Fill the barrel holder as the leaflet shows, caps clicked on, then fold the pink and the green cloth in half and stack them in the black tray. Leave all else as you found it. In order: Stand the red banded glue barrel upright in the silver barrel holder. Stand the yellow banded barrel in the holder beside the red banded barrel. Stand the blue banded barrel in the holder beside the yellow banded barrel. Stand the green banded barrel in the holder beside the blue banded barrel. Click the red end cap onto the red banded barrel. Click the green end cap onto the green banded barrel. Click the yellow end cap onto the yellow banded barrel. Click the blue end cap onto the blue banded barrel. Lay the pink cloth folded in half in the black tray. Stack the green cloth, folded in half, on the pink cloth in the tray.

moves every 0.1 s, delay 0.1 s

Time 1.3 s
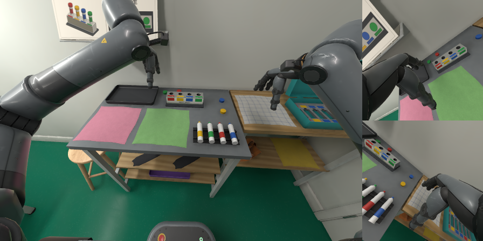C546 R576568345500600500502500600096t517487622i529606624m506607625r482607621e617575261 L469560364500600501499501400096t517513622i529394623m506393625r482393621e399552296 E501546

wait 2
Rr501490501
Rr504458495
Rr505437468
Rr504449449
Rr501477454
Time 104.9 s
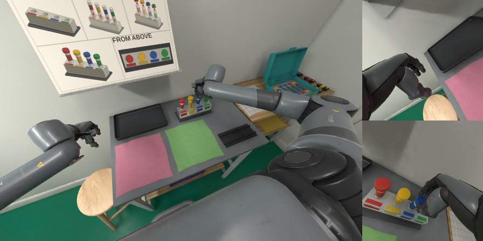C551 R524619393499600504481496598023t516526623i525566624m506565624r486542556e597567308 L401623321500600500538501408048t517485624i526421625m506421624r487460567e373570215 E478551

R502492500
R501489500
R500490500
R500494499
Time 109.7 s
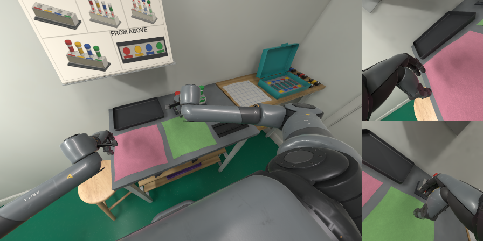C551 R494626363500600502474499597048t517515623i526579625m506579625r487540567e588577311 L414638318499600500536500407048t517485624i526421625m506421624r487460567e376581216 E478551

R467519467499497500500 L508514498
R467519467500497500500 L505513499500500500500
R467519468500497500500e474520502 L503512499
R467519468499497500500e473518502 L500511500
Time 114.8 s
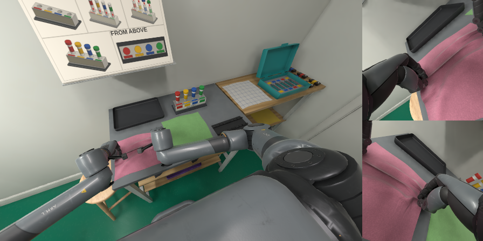C551 R467649331500600499466501594000t518541622i524556625m506553623r486543556e567600308 L419649312498600501535501406000t518461622i524446624m506448623r487458558e380587213 E478551

R500478500e500493506 L500478500
R500473500 L500472500
R500470501m500498499 L499470500
R500474501 L500474500
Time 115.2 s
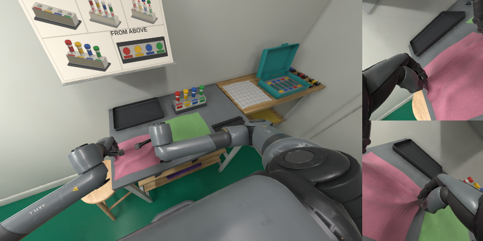C551 R467639331500600499466501594000t518541622i524555625m506552623r486543556e567597310 L419639312498600501535501406000t518461622i524446624m506448623r486457557e378584213 E478551

R500481500 L500481500
R500490500 L500489500
hold
hold
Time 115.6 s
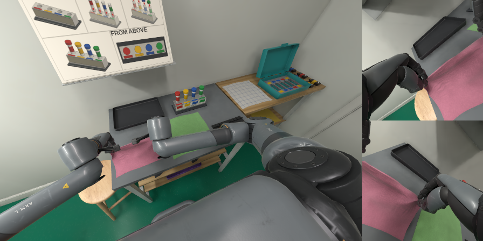C551 R467632331500600499466501594000t518541622i524555625m506552622r486543556e566595312 L419631312498600501535501406000t518461622i524446624m506448623r486457557e376580214 E478551

R500500500
R501498500 L500499500
R501487502502500501500 L500488502501500500500e497493503
R500475504504500501500 L500474505503500501500e495488504
R499465510506500502500 L499465510505500502500
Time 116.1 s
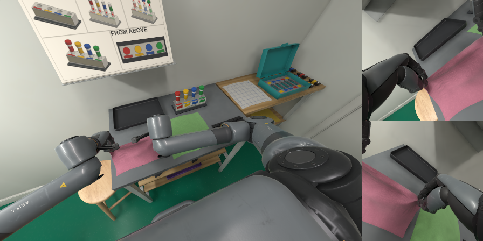C551 R468628332500600501466498594000t518541622i524555625m506552622r486543556e566594313 L419628313498600502535503406000t518461622i524446624m506448623r486457557e376579214 E478551

R498462518509500503500e499485511 L498462517507500503500
R496469530512500504500e502484510 L496468530511500505500
R494479541515499506500e505487506 L495478541515499506500
R493487548517499507500e507491503 L494487547517499506500
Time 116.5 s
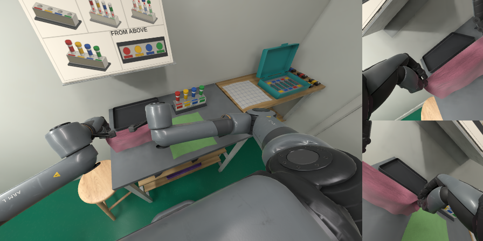C551 R466614343494598517467482593000t518541622i524555625m506552622r486543556e566589317 L418613323492598516535517408000t518461622i524446624m506448623r486457557e375576219 E478551

R493491550517499507500e506493502 L494492548518499506500
R492493549517499506500e502495502 L493493548518500507500
R491496549516499506500e498498502 L492495549516500507500
R489499547514499506500e494500502 L489498547514500505500
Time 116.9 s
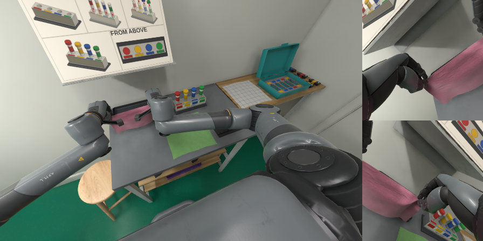C551 R462609365485590540468457584000t518541622i524555625m506552623r486543556e568585318 L414609345483590539533543416000t518461622i524446624m506448623r486457557e379583229 E478551

R488500546512499505500e489501503 L488501545513500504500
R486501543510499504500e485502504 L487502543510500504500
R484504541509500504500e481503504 L486504541508500503500
R484505540508500503500e477502504 L484505540508500503500
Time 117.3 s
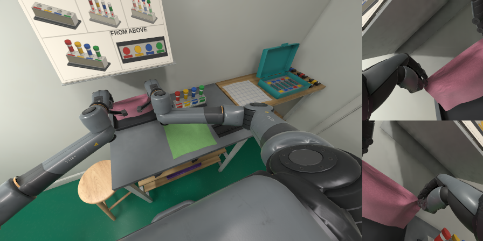C551 R457608385479581555471442576000t518541622i524555625m506552623r486543556e563585320 L409608365477581553530558424000t518461622i524446624m506448623r486457557e384587239 E478551

R484505540507500503500e475502504 L484506540507500503500
R483505540506499503500e473501504 L484505540507500502500
R484506539506499503500e470501503 L484506539507501502500
R485507536506500502500e469500501 L486508535506501502500
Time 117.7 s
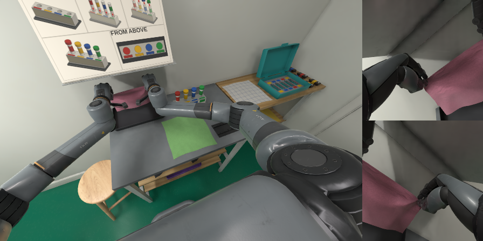C551 R450610403476574562473433569000t518541622i524555625m506552623r486543556e552586321 L401610383474575561528567431000t518461622i524446624m506448623r486457557e391589250 E478551

R487510531504500502500e470500500 L488510529504500502500
R494515513500500500500 L495515512500500500500
R502520494495500498500 L502520494495500498500
R506522484493500498500 L506521484493500497500
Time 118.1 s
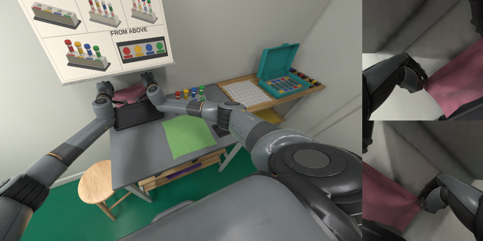C551 R446615412476573564474431568000t518541622i524555625m506552623r486543556e542586321 L398615392473573563527568432000t518461622i524446624m506448623r486457557e398590257 E478551

R507521483492500498500 L507521482492500497500
R507522483491500497500 L507522482491500497500
R507522482491500496500e510502499 L507522483491500496500e493500492
R508522481490500496500e510501500 L507522482490500496500e493499492
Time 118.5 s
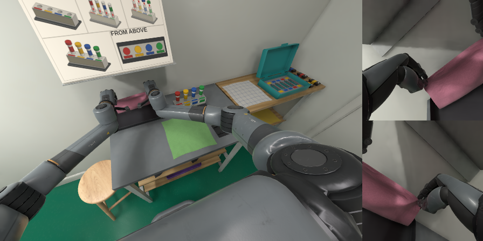C551 R449625405479581555471441576000t518541622i524555625m506552623r486543556e545589320 L401625384477581553530558424000t518461622i524446624m506448623r486457557e396592254 E478551

R508521481490500496500e509502499 L507521481490500496500e494499493
R508520481490500496500e508502498 L508520480490500496500
R508521481490500496500e507502498 L507521480490499496500
R507522481490500496500e506502498 L507521481490499496500
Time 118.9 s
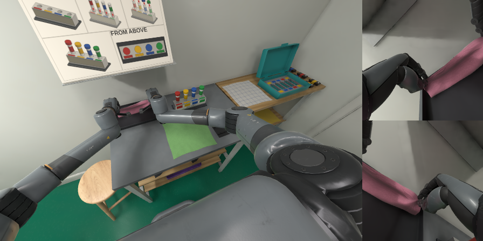C551 R452635396484589542468455583000t518541622i524555625m506552622r486543556e549590319 L404634376482590541533545417000t518461622i524446624m506448623r486457557e393592250 E478551

R507521481490500496500 L507521482490500496500
R507519483491500496500 L507519483491500497500
R506517485492500496500 L506516485492500497500
R505510491 L504510491495500498500
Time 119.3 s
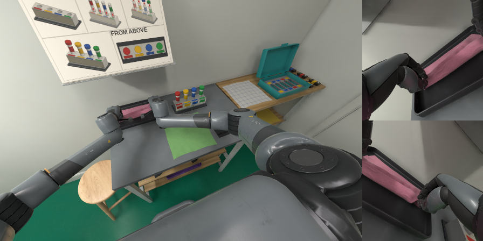C551 R455644388489595529466469589000t518541622i524555625m506552622r486543556e552591318 L408644367487595528535531412000t518461622i524446624m506448623r486457557e392593248 E478551

R502503496
hold
L500500500
hold
R500499500t499503499i500497498m500502500r500499502 L500499499t500495498i500503499m500500499r500501501
R500498499t499493501i501505500m500509502r500498506 L500498499t499505500i501494500m500491501r500502506
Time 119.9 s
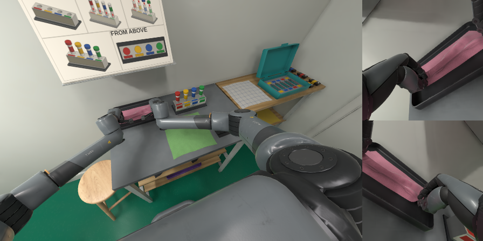C551 R456646386490596527465472589000t518541622i524555625m506552622r486543556e552592318 L408646366488596525536528411000t518461622i524446624m506448623r486457557e392593247 E478551

Rt499486502i501511500m500515502r500499506 L500498499t499513501i501487500m500485501r500501507
R501498499t499485502i501512501m500513502r500499506 L501498499t499515501i501487500m500486501r500501506
R501498499r500499505 L501498498t500510501m500491501r500501505
R500498498r500499504 L500498498
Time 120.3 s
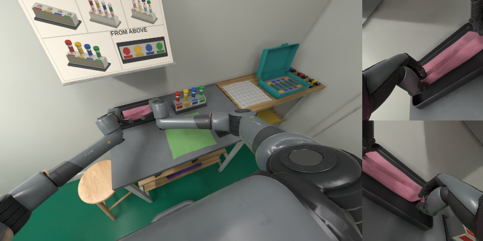C551 R456645386490596527465472589019t517530623i525565625m506565624r487541563e553591318 L409645365488596525536528411019t517471623i525435624m506435624r487459564e392593247 E478551

R500498498i500501500m500501500 L500498499
R501497498 L501497498
R503487494 L502487494
R506476489499500500500t500499500i500501500m500501500 L505476489t500502500i500498500m500498500
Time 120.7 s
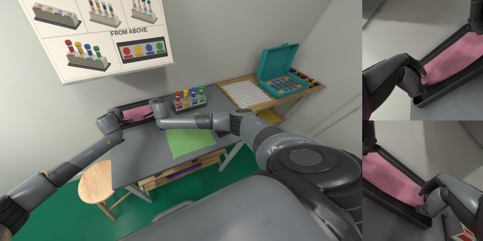C551 R457644385490596527465472589026t517525624i525568625m506568625r487540566e554591318 L409644365488596525536528411027t517475623i525432624m506432625r487460567e391592246 E478551

R518471484498500500500t500493500i501507500m500507500e525487503 L518471484499500499500t500508500i501492500m500492500e490490495
R532475481497501499500t500489500i501511500m500511500e536484500 L531474481497500499500t500510500i501490500m500490500
R544487483496501498500 L543486484495501499500
R550501487494501498500 L551500487494501498500
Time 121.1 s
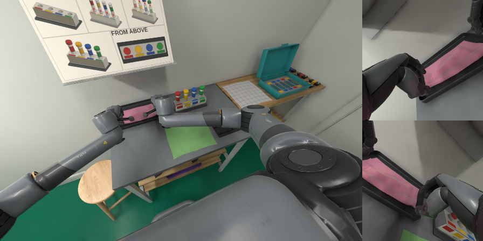C551 R464633379491596525466474590038t517520624i526574625m506574625r487540567e565587319 L416633358489597524536526410040t517481624i526425625m506425625r487460567e388589244 E478551

R553508489493501498500 L553507489494500498500t500502500
R553509488494500498500 L553507490495500498500e520511518
R553508488494500497500e541477483 L553507489495501498500e521509519
R553508488494501497500e538474482 L552507488494501498500e524510518
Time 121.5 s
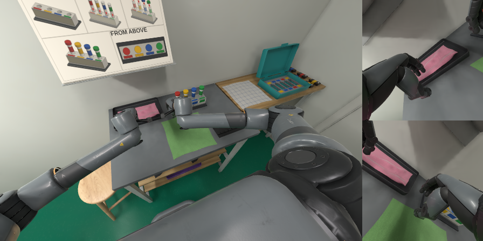C551 R486635373493598517466482592048t516515624i526579625m506579625r487540567e584581312 L438635353492598516536518408047t517485623i526421624m506421625r487460567e395594250 E478551

R553508488494501498500e535472480 L552508488494501498500e527510518
R553509488494501498500e532470479 L552508489495501498500e528509517
R552508489494501498500 L552507490495500498500e530508517
R551508489494501498500 L551508489495500498500
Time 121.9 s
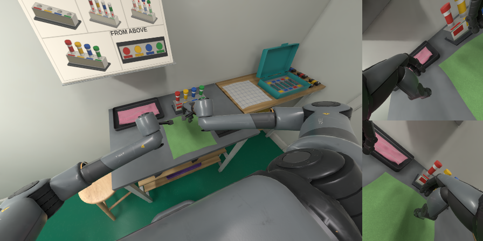C551 R510638367497600509466491594048t516515624i526579625m506579625r487540567e599569303 L461638348495600508535509407048t517485623i526421624m506421625r487460567e406598258 E478551

R545511490494501498500 L544511490495501498500
R535515491496500498500 L534514492496501498500
R520518495498500499500 L519517496
R507519498 L506519499
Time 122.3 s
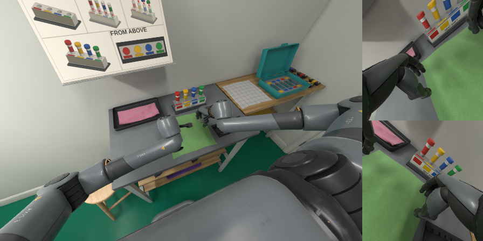C551 R529643363500600501466499594048t517514624i526579625m506579625r487540567e607557296 L481643343498600501535501406048t517485623i526421624m506421625r487460567e418601263 E478551

R500518500 L500518500
R499514500 L499514500
R500510499 L500508500
hold
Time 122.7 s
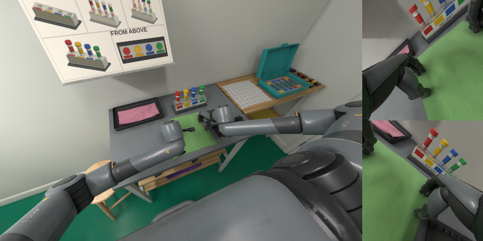C551 R531649363500600501467499594048t516514624i526578625m506578624r487540567e607561296 L483650343499600501535501406048t517485623i526421624m506421624r487460567e421603263 E478551

Rt501501500
hold
hold
Ri500502500 L499508500
Rm500502501 L499511501
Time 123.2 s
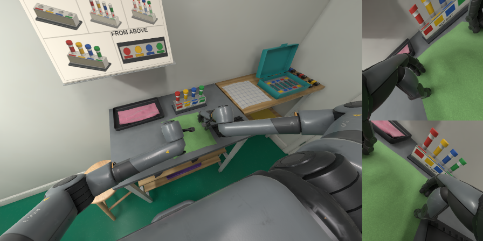C551 R531649363500600502467498594048t516514623i526578625m506578624r487540567e607561296 L483650344499600501535501406048t517485623i526421624m506421624r487460567e421603263 E478551

Lt501502501
Li500499501
hold
Rt502501501 L500512500
L500511500i500498500
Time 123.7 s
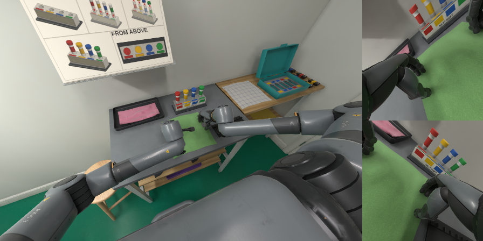C551 R531649363500600502467498594048t516514623i526579625m506579624r487540567e607561297 L483650344499600501535501406047t516485624i526422625m506421624r487460567e421603264 E478551

R500507500 L499508500e498498501
R500504500t501503501i500499500m500499501 L499504500498500500500t501499500i500502500m500502500
R500504499t501508500i499492500m500492500 L500503500t500493500i499509500m500508500
R500504498t500512500i499488500m500488500 L500503498t500488500i499512500m500512500
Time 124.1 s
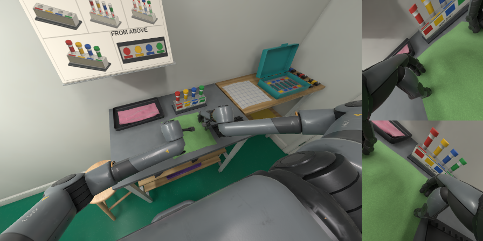C551 R531649363500600501467499594048t516515624i526579625m506579625r487540567e607561296 L483650343499600500535500406047t517484624i526422625m506421625r487460567e420602263 E478551

R501504496t500506500i499488500m500494500 L501503496t500488500i499513500m500512500
R502504496t501499499i499487500m500501499 L501504496t500489500i500501499m500512500
R502504497t501507498i500497499m500496498 L501504496t500494500i500505499m500506500
R502504497t502519495i500494497m500489497r500500498 L501504495t501490497i499513497m500505498r500500499
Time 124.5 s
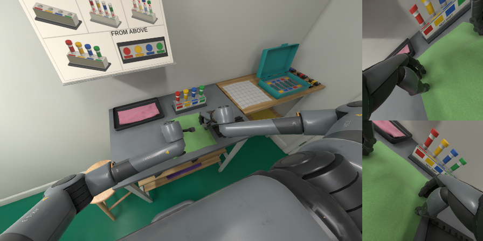C551 R531649361500600501466499594033t516520624i525565625m506574624r487540567e608560295 L483649343499600501535501406024t517471624i526425625m506436625r487460567e420603263 E478551

R502504496t503531491i499489495m500483495r500500497 L501503496t502479492i498520496m500509495r500500497
R502503496t503529490i499486495m500486495 L501503496t503471487i498524494m500513494
R502501496i499489497m500490497r500500497 L501502496t503479490r500500497
R501500497t502513495i499491498m500493499r500500497 L500501496i499513496m500508497r500500497
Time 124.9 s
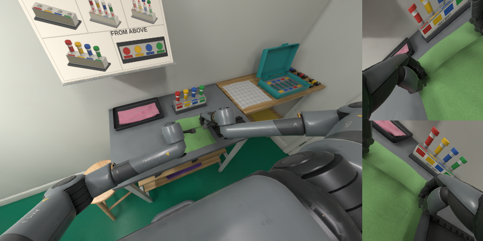C551 R532650360500600501467499594000t518543618i525558622m506559620r487540564e608560294 L484650341499600500535500406000t518456619i525439623m506444621r487460564e420603262 E478551

R501500497t502514494i499489497m500493498r500500497 L500501496t503483492i499514496m500508497r500500497
R501501496t502515494i499488497m500492498r500500497 L500502497t503482492m500509497r500500497
R501501496t502517493i499486496m500491497 L500502496i499515495m500509496r500500497
R502501497t502518492m500490496r500501497 L501502496t502483492i499515495m500509496
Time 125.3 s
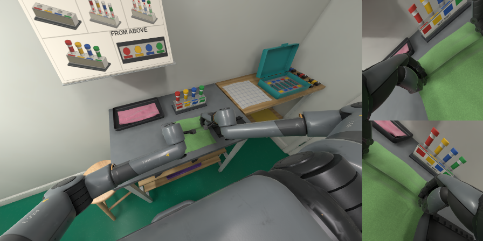C551 R532650359500600501467499594000t518543619i525559623m506558622r487540560e608559293 L484650340499600500535500406000t518456620i525439624m506445622r487460560e420604261 E478551

R502502497t502519492i499485495m500490496 L501502496t502486494i499514496m500507497r500499498
R502502496t502518492 L501502496t501489496i499512497m500506498r500499498
Rt502516493m500491497r500501499 Lt501491497i499511497m500505498
Rt501514494i499486495m500492497 Lt501493498i499509497m500504499r500499499
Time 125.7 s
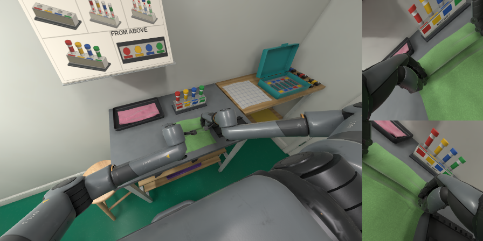C551 R533649358500600501467499594000t518542620i525558624m506557622r487541557e609558293 L484650339499600500535500406000t518457621i525440625m506446623r487459557e420604261 E478551

Rt501512496i499488496m500493497r500501499 Lt500496499i499507498m500501500
Rt501509497i499489497m500494498r500501499 Lt500499500i500506499m500500501r500498499
Rt500507498i499491497m500495498 Lt500500501i500505499m500499500r500499500
Ri499491497m500495498 L500502499t501495499i499507498m500502499
R501502499 L500501499t501492498i499507498m500503499
R501498499t500507498 L499498499t501492497m500504499
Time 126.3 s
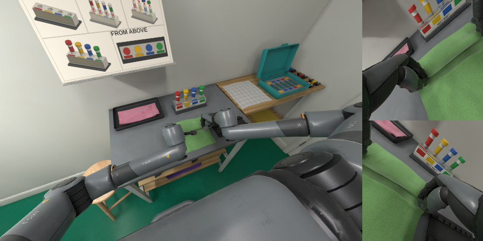C551 R533649358500600501467499594000t518541621i524557625m506557623r486543556e609558293 L484650339499600500535500406000t517458622i524442625m506446623r486457557e420604261 E478551

R501495499 L499494499
R500487500i499492498m500496498 L499487499t501492497i499508497
R500479501 L500479500m500502499
R500474501 L500473500
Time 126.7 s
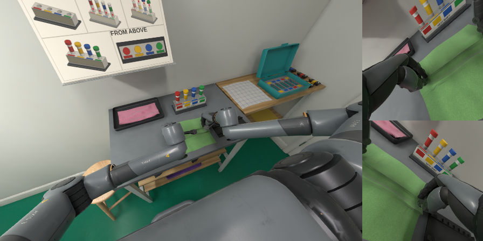C551 R533646357500600501467499594000t517541622i524556625m506557624r486543556e609556292 L484647338499600499535500406000t517457622i524443625m506449623r486457557e420604261 E478551

R500471500m500495498 L500470500e497492508
R500474500 L499473500
R500480500 L499479500
R500489500 L500488500
